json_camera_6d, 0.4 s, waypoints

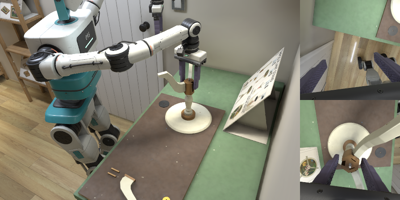R 175 -74 1086, 8 78 62, -74 -37 56, 60. L 52 -366 1344, 8 78 62, -14 63 -77, 128. Base. Camera 1652, -8 -78 -62
{"right": {"position": [0.175, -0.074, 1.086], "rotation": [-0.665, 0.505, -0.551, -0.743, -0.372, 0.557], "gripper": 0.060}, "left": {"position": [0.052, -0.366, 1.344], "rotation": [0.988, 0.026, -0.153, -0.136, 0.626, -0.768], "gripper": 0.128}, "base": [0.000, 0.000, 0.000]}

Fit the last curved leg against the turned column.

{"right": {"position": [0.173, -0.097, 1.067], "rotation": [-0.663, 0.505, -0.552, -0.745, -0.370, 0.556], "gripper": 0.060}, "left": {"position": [0.051, -0.367, 1.344], "rotation": [0.988, 0.026, -0.153, -0.136, 0.626, -0.768], "gripper": 0.128}, "base": [0.000, 0.000, 0.000]}
